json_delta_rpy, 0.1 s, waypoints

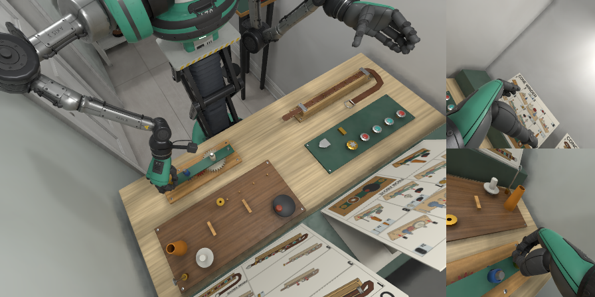R 383 -353 56, 0 2 -100, 65 -76 -2, 0, tips 28 48 118, 23 55 124, 5 59 125, -10 43 56, -22 42 51. L 488 258 391, 80 -60 -5, -60 -80 -2, 96, tips 15 12 123, 21 -106 124, 4 -106 125, -13 -107 122, -28 -104 102. Base. Camera 684 -247 770, -40 14 -91, 51 86 -9

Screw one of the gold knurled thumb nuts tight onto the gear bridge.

{"right": {"position": {"x": -2.7, "y": 1.3, "z": 1.6}, "rotation": {"roll": 0.0, "pitch": 0.3, "yaw": 0.0}, "thumb": {"thumb_x": -9.0, "thumb_y": 12.0, "thumb_z": -5.0}, "index": {"index_x": -2.0, "index_y": -14.0, "index_z": -5.0}, "middle": {"middle_x": 0.2, "middle_y": -15.9, "middle_z": -7.4}, "ring": {"ring_x": -0.1, "ring_y": 0.2, "ring_z": -0.1}, "little": {"little_x": 0.5, "little_y": -0.6, "little_z": 0.3}}, "left": {"position": {"x": -1.9, "y": 0.9, "z": 1.0}, "rotation": {"roll": -0.1, "pitch": -0.1, "yaw": 0.0}}, "base": {"forward": 0.1, "left": 0.4, "turn_left": 0.0}}
